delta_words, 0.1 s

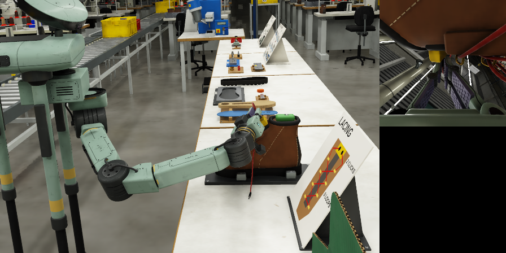R 195 429 1517, 33 -18 92, -76 53 38, 5. Base. Camera 647, -1 29 96, 100 5 0

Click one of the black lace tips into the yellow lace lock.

R left 1 ccw 1 open 15 B500500500
